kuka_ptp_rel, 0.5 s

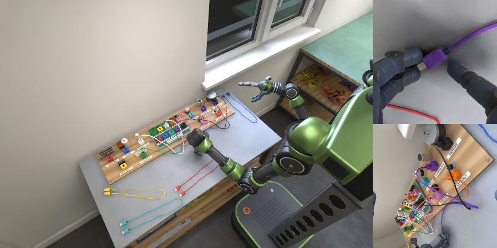R joints -7 -2 135 39 -50 144, 564 -69 1026, 68 37 -63, -44 -47 -76, 126, tips 0 -75 146, 12 74 146, -12 74 146. L joints 22 9 109 43 -110 110, 498 312 817, 0 0 -100, 40 -92 0, 27, tips 0 22 145, 12 -22 146, -12 -23 146. Torso joints 537. Base. Camera -43 768 1995, 51 -33 -79, -57 -82 -2

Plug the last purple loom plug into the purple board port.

R: PTP_REL {A1 0.01, A2 -0.04, A3 0.05, A4 0.02, A5 0.00, A6 -0.01}
L: PTP_REL {A1 -0.02, A2 0.64, A3 1.35, A4 0.50, A5 -1.43, A6 1.45}
L: GRIP(30.2)
